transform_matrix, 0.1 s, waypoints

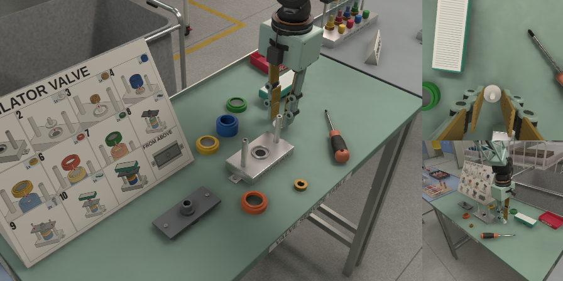R 888 297 38, 0 0 -100, -100 1 0, 33. Camera 379 1066 736, 53 -54 -66, -71 -70 0
matrix: -0.011 -1.000 -0.004 0.888 -1.000 0.011 0.000 0.297 0.000 0.004 -1.000 0.038; gripper: 0.033

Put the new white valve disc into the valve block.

matrix: -0.002 -1.000 -0.004 0.888 -1.000 0.002 0.001 0.297 -0.001 0.004 -1.000 0.036
